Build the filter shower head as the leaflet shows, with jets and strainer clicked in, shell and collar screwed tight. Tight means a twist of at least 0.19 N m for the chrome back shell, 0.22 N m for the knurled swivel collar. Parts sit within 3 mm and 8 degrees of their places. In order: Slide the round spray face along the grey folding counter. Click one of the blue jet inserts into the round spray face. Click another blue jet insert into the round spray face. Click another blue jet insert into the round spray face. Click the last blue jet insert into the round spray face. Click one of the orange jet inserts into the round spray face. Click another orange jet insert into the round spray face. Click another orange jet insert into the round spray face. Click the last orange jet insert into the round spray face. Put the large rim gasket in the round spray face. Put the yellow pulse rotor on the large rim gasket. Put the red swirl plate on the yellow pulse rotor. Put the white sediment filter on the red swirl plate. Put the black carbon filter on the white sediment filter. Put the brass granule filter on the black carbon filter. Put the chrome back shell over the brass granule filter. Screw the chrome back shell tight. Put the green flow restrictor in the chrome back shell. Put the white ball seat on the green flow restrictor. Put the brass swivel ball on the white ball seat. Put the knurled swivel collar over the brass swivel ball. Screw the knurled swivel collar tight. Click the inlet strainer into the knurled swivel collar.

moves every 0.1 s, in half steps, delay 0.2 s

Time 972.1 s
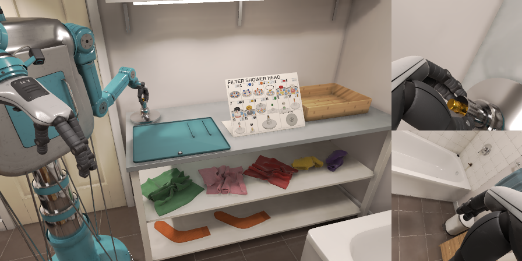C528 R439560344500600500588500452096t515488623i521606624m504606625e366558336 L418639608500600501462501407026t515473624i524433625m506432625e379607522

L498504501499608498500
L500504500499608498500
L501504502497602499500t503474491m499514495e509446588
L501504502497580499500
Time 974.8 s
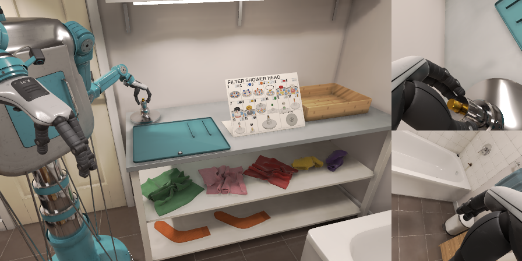C528 R439560344500600500588500452096t515488623i521606624m504606625e366558336 L417639608500600500422500437039t516481624i524426625m507426626e364600534

L502502499500392500500
L502502499501390502500
L503500501499390503500
L504500500499392503500
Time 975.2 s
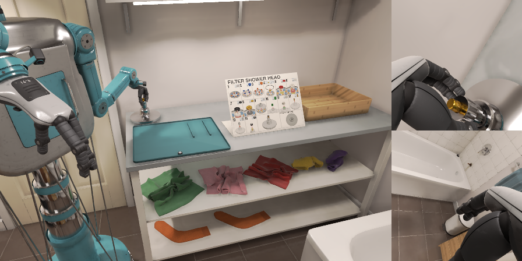C528 R439560344500600500588500452096t515488623i521606624m504606625e366558336 L418639608501600500490501401039t516481624i524426625m507426626e382608520

L503500501499392503500
L503500501499392503500
L503500501499410503500
L503500501499440503500
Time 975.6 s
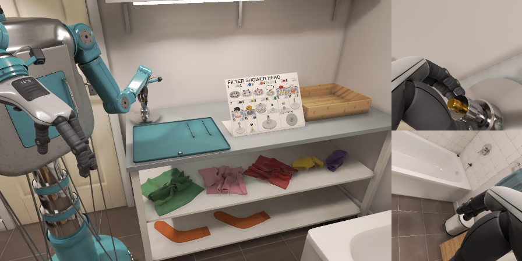C528 R439560344500600500588500452096t515488623i521606624m504606625e366558336 L418639608501600501564500423039t516481624i524426625m507426626e408606519

L502500499499468503500t500495500i500505500m500506500
L500500500
Li500505500m500506500
Lt499496500i500499500m500500499
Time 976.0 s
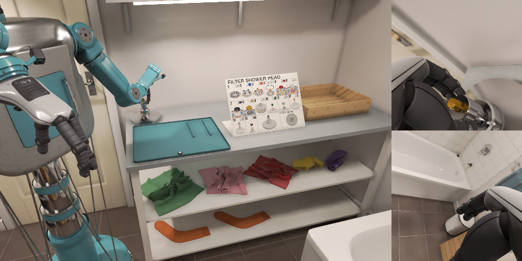C528 R439560345500600500588500452096t515488623i521606624m504606625e366558336 L418639608499600501588501453038t516480624i524427625m507427626e420599525

Lt499496500
hold
Lt501493498i500507499m499507498
Lt502483495i499513497m499513496
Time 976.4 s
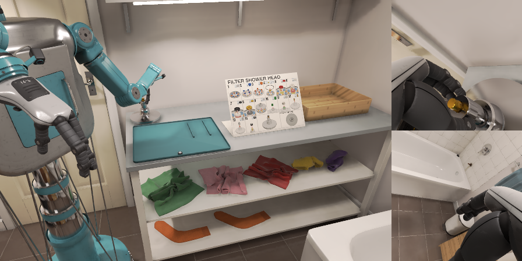C528 R439560344500600500588500452096t515488623i521606624m504606625e366558336 L418639608499600501588501453031t515474624i524428626m507429625e420599526

Lt503475491i498516496m499517494
hold
L502502499500522500500t503474491i498514496
L502504499500564500500m500515495e447534465
L499504498499596498500
L499504498499608498500
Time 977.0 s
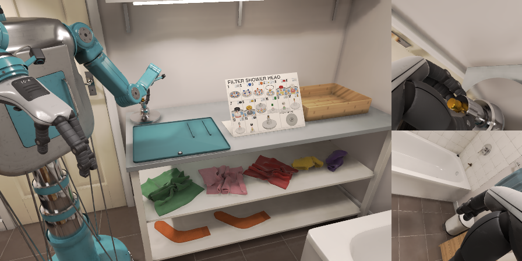C528 R439560345500600500588500452096t515488623i521606624m504606625e366558336 L418639608499600500586501448026t516472624i524431625m506431625e419600525

L500506500500608500500
L502506499500608500500e381518499
L502504499499608498500
L500504500499608498500
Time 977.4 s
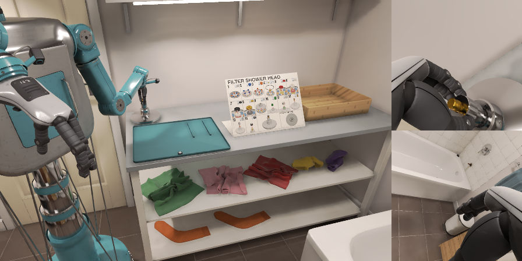C528 R439560344500600500588500452096t515488623i521606624m504606625e366558336 L418639608500600501538501408026t516473624i524431625m506432625e400608518

L500504500499608498500
L500504500499608498500
L500504500499608498500e420452571
L500504500497608499500
